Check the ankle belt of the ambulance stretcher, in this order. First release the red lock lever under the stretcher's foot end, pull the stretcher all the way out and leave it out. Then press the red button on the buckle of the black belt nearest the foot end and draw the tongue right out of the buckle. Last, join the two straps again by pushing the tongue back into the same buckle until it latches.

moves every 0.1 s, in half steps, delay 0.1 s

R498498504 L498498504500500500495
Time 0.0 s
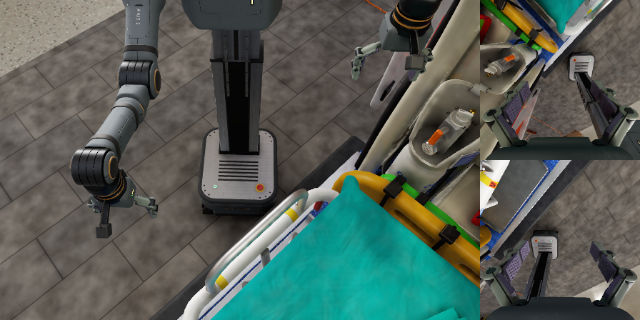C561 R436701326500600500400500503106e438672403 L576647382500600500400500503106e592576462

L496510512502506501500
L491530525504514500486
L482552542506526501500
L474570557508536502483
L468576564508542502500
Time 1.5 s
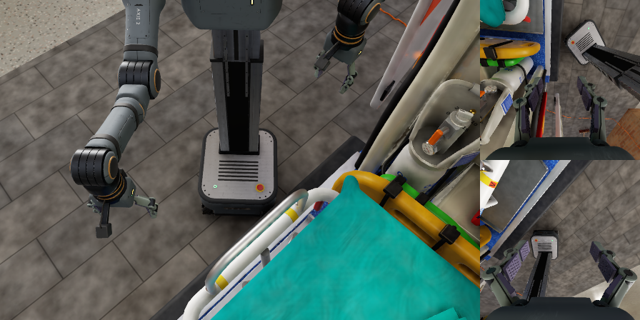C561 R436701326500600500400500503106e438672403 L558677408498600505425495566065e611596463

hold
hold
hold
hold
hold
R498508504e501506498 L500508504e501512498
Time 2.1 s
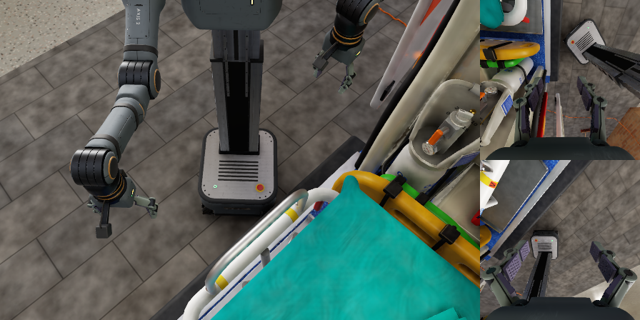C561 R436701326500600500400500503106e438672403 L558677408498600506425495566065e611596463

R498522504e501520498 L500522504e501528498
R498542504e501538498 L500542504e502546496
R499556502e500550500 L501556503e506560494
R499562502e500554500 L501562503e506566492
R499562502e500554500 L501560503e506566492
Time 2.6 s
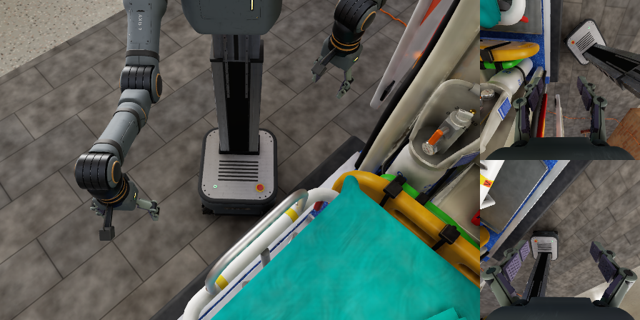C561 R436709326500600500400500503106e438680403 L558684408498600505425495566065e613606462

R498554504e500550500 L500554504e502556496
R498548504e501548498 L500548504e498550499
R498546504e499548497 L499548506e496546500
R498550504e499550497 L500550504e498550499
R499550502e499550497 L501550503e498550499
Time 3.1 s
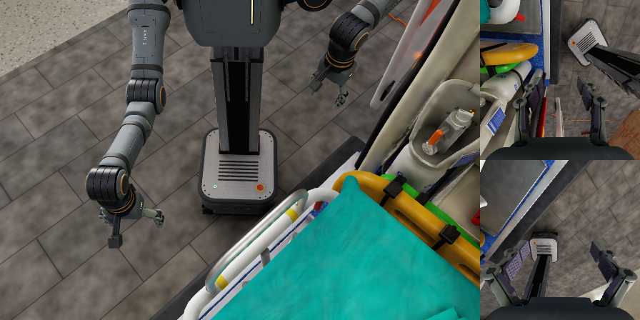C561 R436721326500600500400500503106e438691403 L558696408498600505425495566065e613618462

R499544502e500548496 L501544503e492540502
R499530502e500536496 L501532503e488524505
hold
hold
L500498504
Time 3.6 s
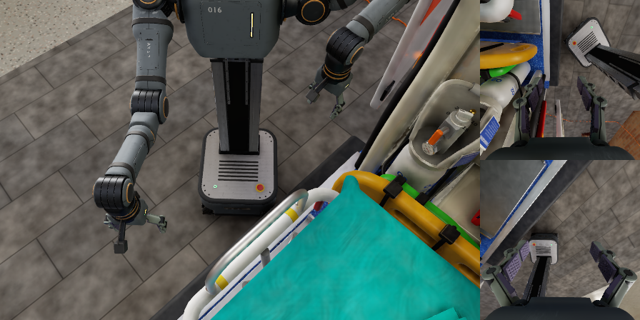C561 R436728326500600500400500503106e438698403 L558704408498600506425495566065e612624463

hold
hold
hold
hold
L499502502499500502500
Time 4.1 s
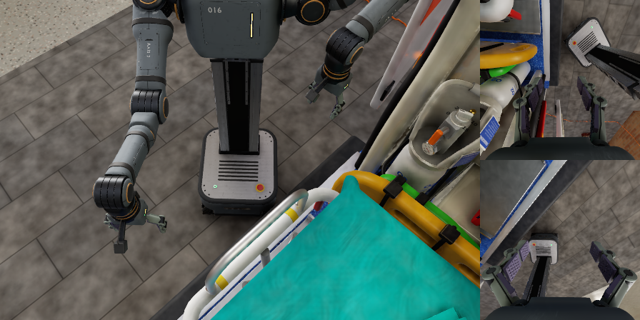C561 R436728326500600500400500503106e438698403 L558704408498600506425495566065e611623463

L497508496496500503500
L496516486493502505500
L493526478490504506500
L487534470486504509500
L481542463483504511500
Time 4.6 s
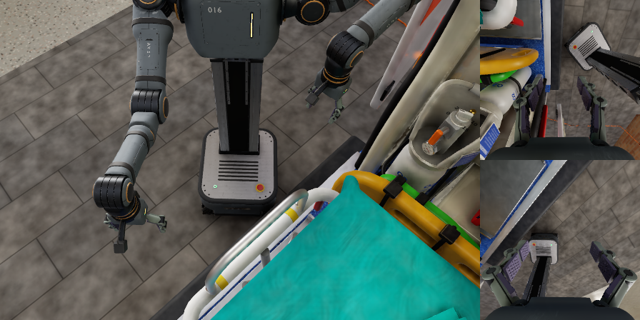C561 R436728326500600500400500503106e438698403 L557708404494600501427495568065e615630460

L474548456478502515500
L467554451475502521500e535606478
L463558446472500523500e535624482
L460560444468496526500e526628489
L453558443467492528500e518638501
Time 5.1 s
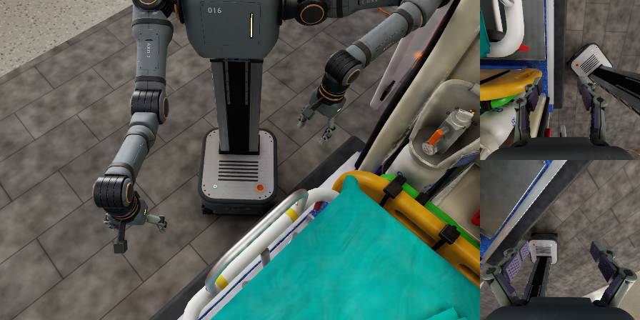C561 R436728326500600500400500503106e438698403 L550720393480597484428497569065e621650456

Re501498498 L451556444463486530500e509646514
L450552446462482532500e498656529
L455548449461478534500e485654544
L463546455461472534500
L473542461462466532500
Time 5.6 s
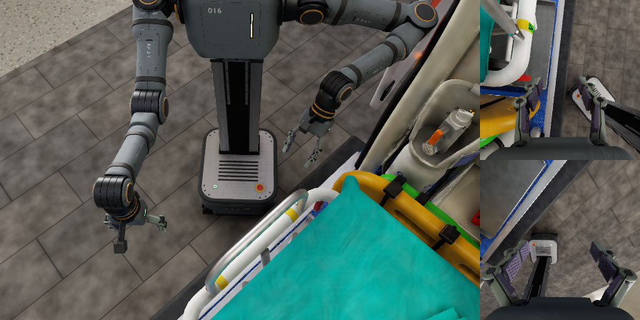C561 R436728326500600500400500503106e438698403 L541732381463582456420496560065e621682462

L485536469464462528500
L496534478466458525500
L509532487468456521500
L522530496473454517500
L535528507475454512500
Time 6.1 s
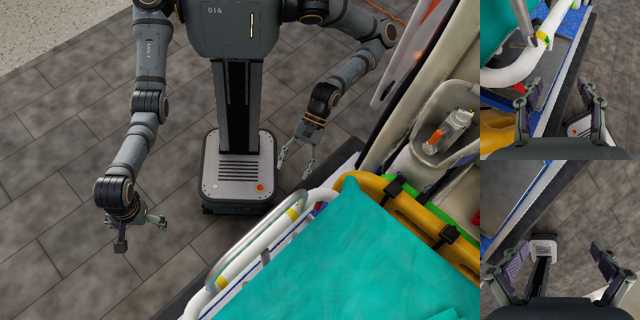C561 R436728326500600500400500503106e438698403 L540740375467561428407492536065e605708483

L542528518478454507500
L547528527481456501500
L547526534485458499500
L545524538488462496500
L544522540490466493500
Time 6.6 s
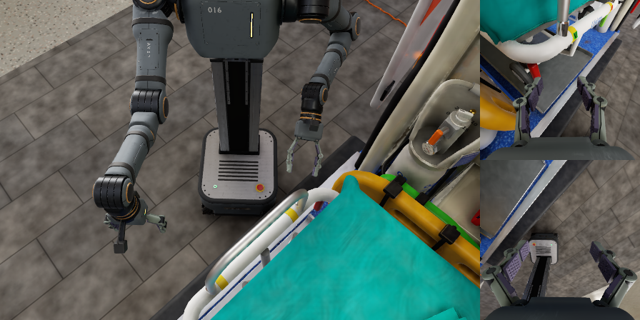C561 R436728326500600500400500503106e438698403 L549746380490550414401492506065e584716506

L542520541494470490500
L536516538496476491500
L531512535498480492500
L523508528499484493500
L517506523498488495500
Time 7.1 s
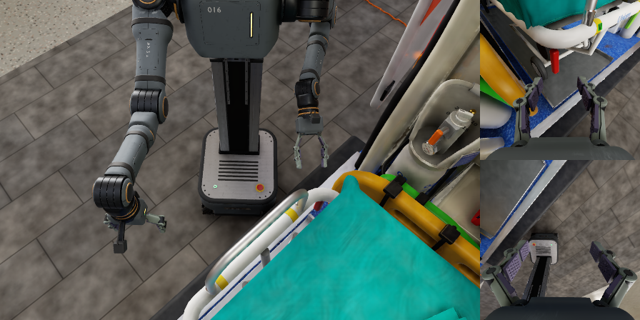C561 R436728326500600500400500503106e438698403 L557750388510547412401499488065e568714517

L510502515500492496500
hold
L503500504
hold
hold
hold
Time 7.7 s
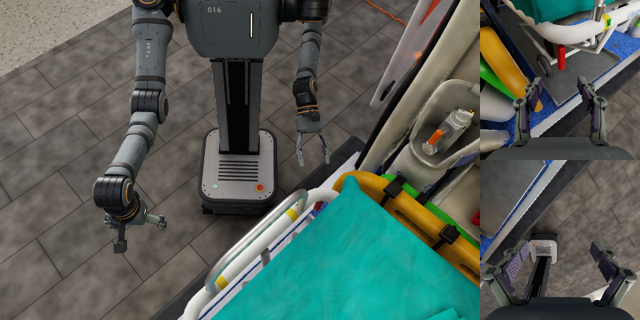C561 R436728326500600500400500503106e438698403 L558750389513547413401500486065e564714519

hold
L500496504
hold
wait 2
L502512483497500501500
L504528459496500500500
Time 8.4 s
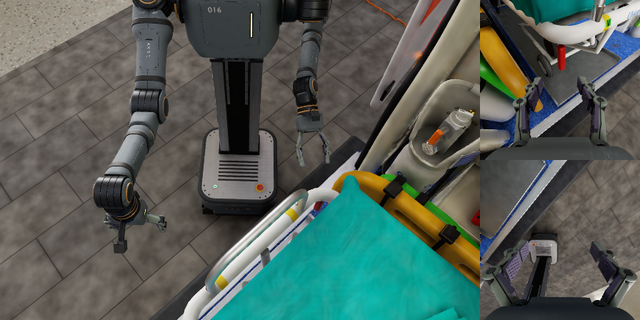C561 R436728326500600500400500503106e438698403 L558750389513547413401500486065e564714519

L507548431494500499500
L510560414494500499500
L511562408494500499500
L511560408496500500500
L510550419496500500500
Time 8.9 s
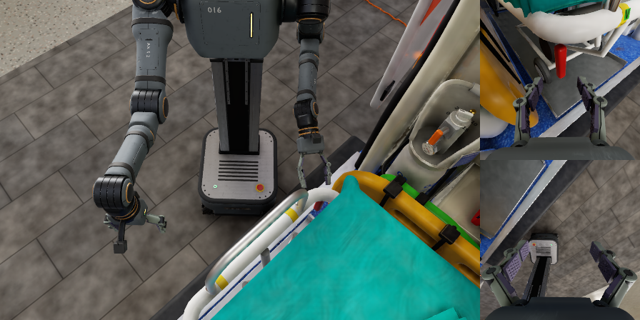C561 R436728326500600500400500503106e438698403 L560762372513543411401500485065e560727503

L508540430
L509530441
L508522452
L505514469
hold
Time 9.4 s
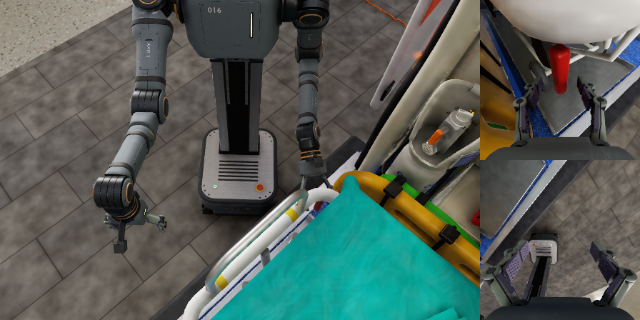C561 R436728326500600500400500503106e438698403 L562769359513542410401500485065e560733491

hold
L501498503500500500460
L501498503500500500460
L499498502500500500460
L499498502500500500460
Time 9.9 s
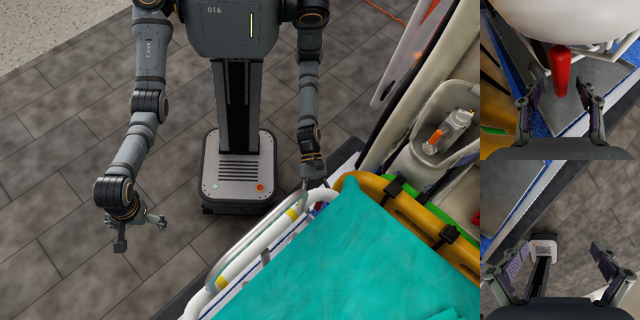C561 R436728326500600500400500503106e438698403 L562769358513542410401500486050e560733490

L499498502500500500460
L501498503500500500463
L501498503
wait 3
L495498509501500503500
L490496515504500505500
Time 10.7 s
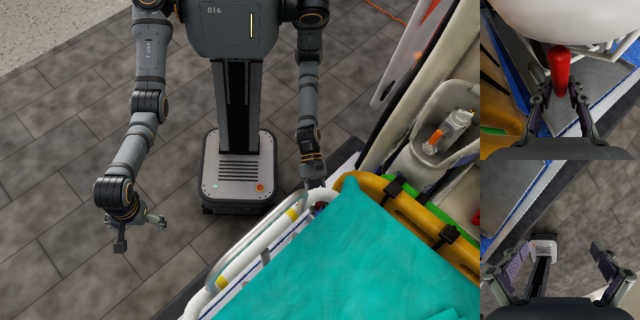C561 R436728326500600500400500503106e438698403 L562769358513542410401500485029e559733490

L481494524507500508500
L473490533510500510500
L468484539512500511500
L467480537511502508500
L467476537512502507500
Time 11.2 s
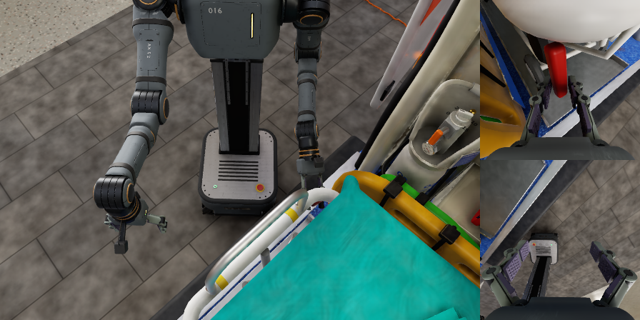C561 R436728326500600500400500503106e438699403 L557768363509550414402492484032e557732494

L470472534511502506500
L473470529509502505500
L478470524507502504500
L483476518
hold
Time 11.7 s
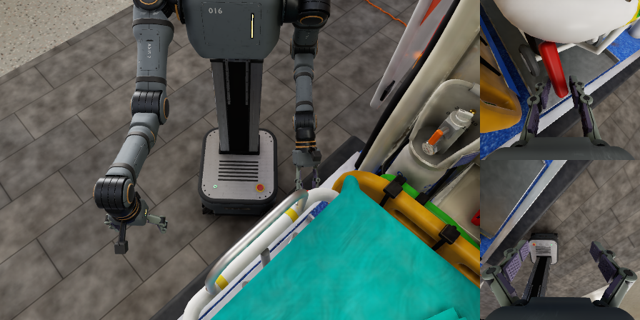C561 R437728326500600500400500503106e438699403 L553765368506558418402486483036e554731496

hold
hold
hold
L495490504498502499500
L499496502500500500531
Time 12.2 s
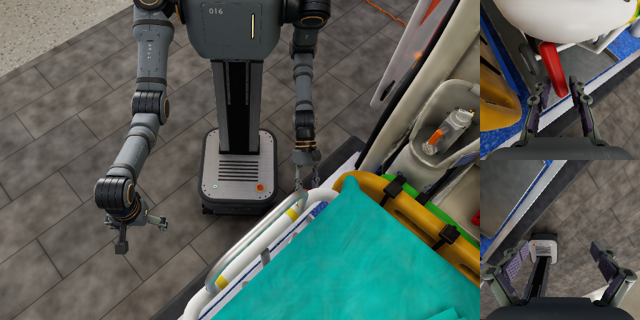C561 R437728326500600500400500503106e438699403 L553765368506557418402487483035e554731496

L501498503
hold
hold
L501498498
hold
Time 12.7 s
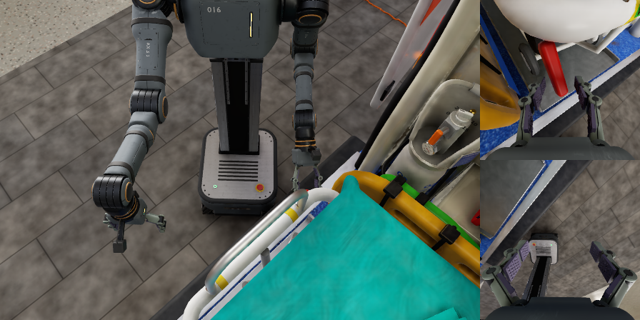C561 R436728326500600500400500503106e438698403 L553765368506558419402487483066e555732496

R501498503 L501496503
L498488517
L496478532
L496464550
L495458561499500502500
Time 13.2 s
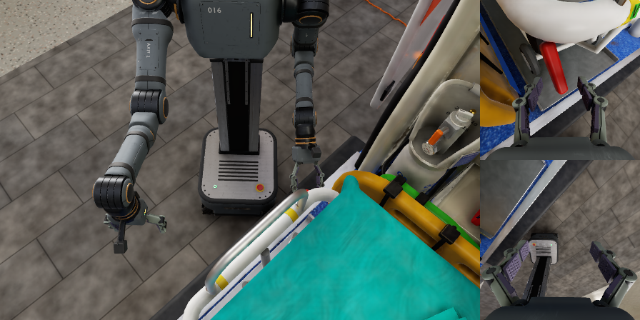C561 R436728326500600500400500503106e438698403 L553762372506558418402487483066e555730499

L496458559
R501498503 L496468546
L499480527
hold
hold
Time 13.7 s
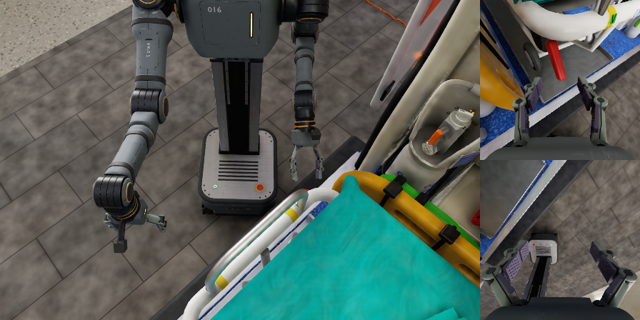C561 R436728326500600500400500503106e438698403 L552756380506557418402486483066e556725508

L499498502
hold
hold
hold
R501492503 L501492503
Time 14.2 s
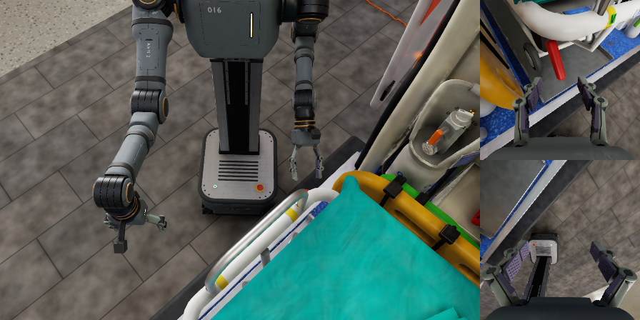C561 R436728326500600500400500503106e438698403 L552756380506557418402486483066e556725508

R501480503e501480498 L502482501e496486498
R501464503e501464498 L501466503e496468498
R499448502e498448499 L499450502e495454497
R498438504e499442497 L499438502e499450497
R498434504e499440497 L499434502e502450496
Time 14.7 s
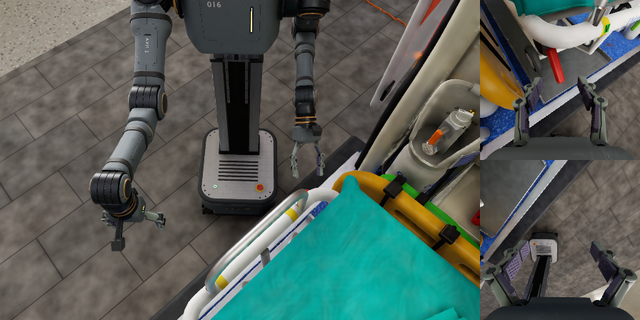C561 R436721326500600500400500503106e438692403 L552748380506557418402486483066e556718508

R501438503e499442497 L502438501e502450496
R501442503e501444498 L501444503e499450497
R501446503e501444498 L501446503e499450497
R499444502e499444497 L501446503e499450497
R499448502e501446498 L501448503e499450497
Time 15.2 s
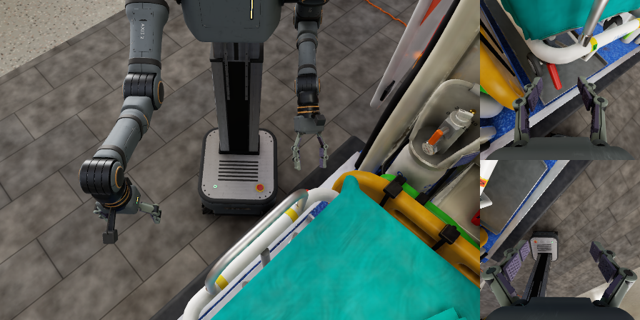C561 R436709326500600500400500503106e438680403 L552736380506557418402486483066e556707508

R499448502e501446498 L501448503e497450496
R501448503e500446500 L499448502e497450496
R501444503e500444500 L499446502e497450496
R501446503e500446500 L499448502e497450496
R501448503e500446500 L501448503e499450497
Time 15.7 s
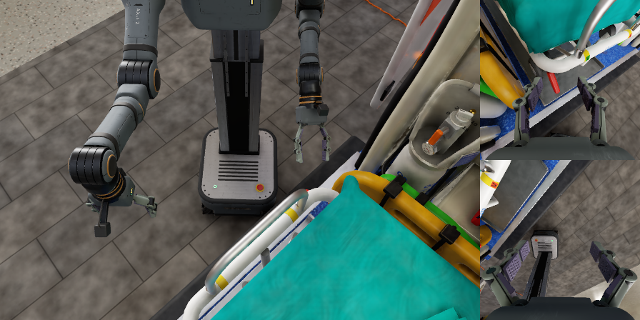C561 R436697326500600500400500503106e438669403 L552725380506557418402486483066e556696508

R500448504e500446500 L501448503e499450497
R500448504e500446500 L501446503e499450497
R498452504e500448500 L501452503e497450496
R499464502e499456502 L501464503e495456497
R499480502 Le496472498
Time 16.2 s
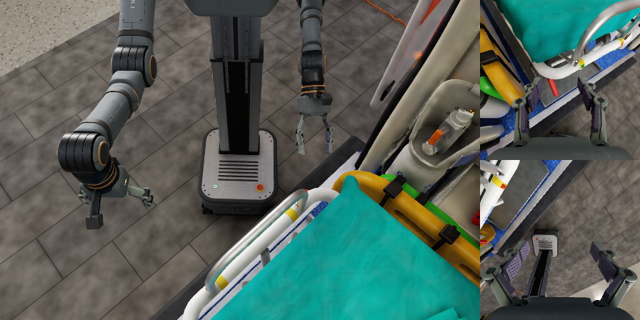C561 R436687326500600500400500503106e438658403 L552715380506557418402486483066e556685508

hold
hold
hold
hold
R516496500497506494497 L500478487500508496500
R532496495495514488493 L501456469502514492500
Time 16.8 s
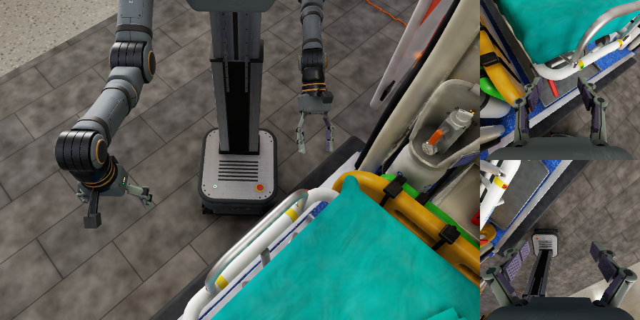C561 R436687326500600500400500503106e438657403 L552714380506557418402486483066e557683508

R556498489493522480500 L501430444504524488500
R570498483491528475491 L502416428506530485500
R578500481490530472500 L502410415507536483500
R579500479489532469494 L499410409509538484500
R578498481489532469500 L495418404512538486500
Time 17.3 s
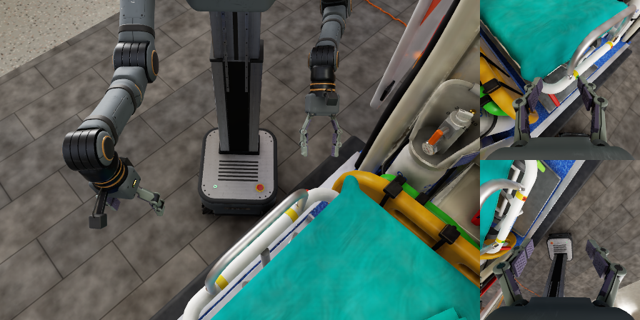C561 R449687323515599493403516520093e441658404 L552699367496560420400496502066e583686483

R578496481488532468494 L490424399514536487500
R576498482489532469500 L486430395513536489500
R576498482489532469494 L483434393514536491500
R576498482489532469500 L482440390515538492500
R578498481488532468495 L483442389516538491503
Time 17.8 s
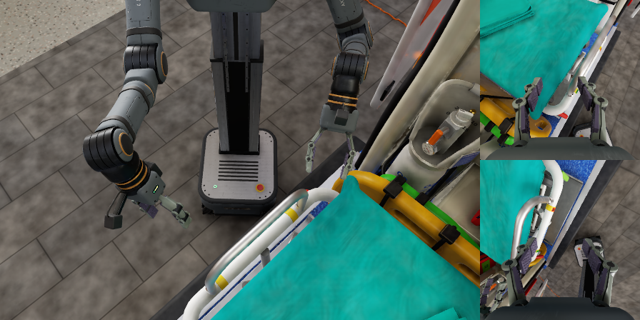C561 R466687318533592480417538540080e446663407 L551685344481569430404503529066e579687448

R578498481487532470500 L483442389516536491500
R578502481488532471495 L483442389516536491500
R579508476490530472500 L482442390516534491500
R579518472491526475500 L483444389516536491500
R571530470493520480500 L482444390515534490500
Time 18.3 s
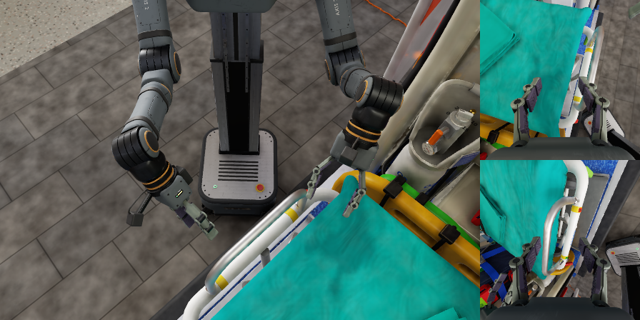C561 R483688313545582463438558553071e453667411 L547674319468579448416502555069e565672414

R559540470494514486500 L483448393514532491500
R545548472 L485454410511526492500
R535550473 L489464433508520493500
R530546478 L493476462503512495500
R526540482
